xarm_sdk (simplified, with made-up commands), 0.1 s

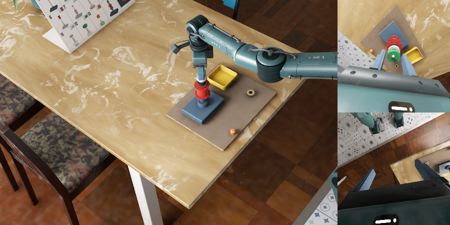R 286 39 364, 0 0 -100, 0 100 0, 110. L 567 477 215, -2 1 -100, 77 -64 -2, 43. Camera -449 1240 1573, 54 -32 -78, -60 -79 -9
right.set_servo_cartesian([285.7, 39.4, 364.1, 180.0, 0.0, 179.9])
right.set_gripper_position(850)
left.set_servo_cartesian([567.5, 477.1, 214.9, -178.9, 0.2, 50.4])
left.set_gripper_position(336)

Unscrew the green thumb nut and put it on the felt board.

right.set_servo_cartesian([285.7, 39.6, 364.2, 180.0, 0.0, 180.0])
left.set_servo_cartesian([567.4, 477.0, 214.6, -179.4, 0.6, 23.9])
